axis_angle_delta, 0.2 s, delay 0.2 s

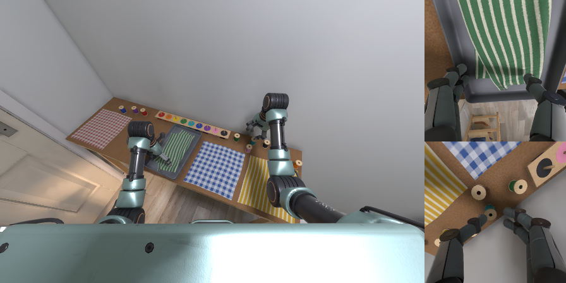R 568 -219 102, 12 8 -99, 81 56 14, 28, tips 0 -23 146, 12 22 147, -12 22 147. L 458 266 39, 0 0 -100, -52 -86 0, 100, tips 0 60 147, 12 -58 150, -12 -56 152. Base. Head 0 56. Camera 125 0 694, 56 0 -83, 0 -100 0

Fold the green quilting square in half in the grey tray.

right position: 0.0 0.0 0.0; gripper: 2.8; thumb: 0.0 0.0 0.0; index: 0.0 0.0 0.0; middle: 0.0 0.0 0.0
left position: 0.7 -1.0 0.9; rotation: 0.00 0.01 -1.00 8.9; gripper: 11.7; thumb: 0.0 0.6 -0.1; index: 0.0 -0.6 -0.3; middle: 0.0 -1.4 -0.8
base: 0.0 0.0 0.0
